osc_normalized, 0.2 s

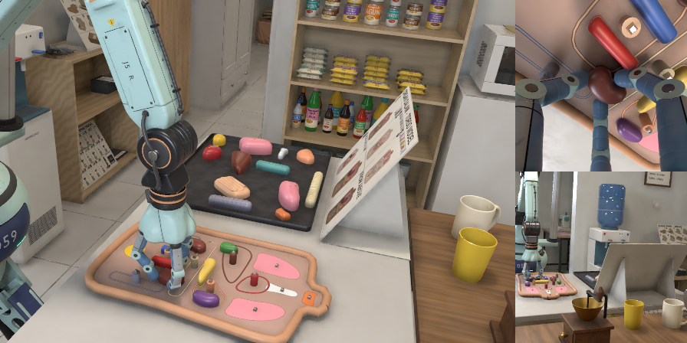R 396 -18 28, 0 1 -100, 98 21 0, 31, tips 0 -23 146, 22 12 147, -20 11 146. Base. Camera 679 -677 582, -18 88 -43, 97 24 8

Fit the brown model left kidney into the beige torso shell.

[0.002, 0.000, -0.001, 0.003, -0.003, -0.003, 0.77, 0.000, -0.012, 0.006, 0.022, 0.003, 0.009, -0.014, 0.001, 0.004, 0.000, 0.000, 0.000]
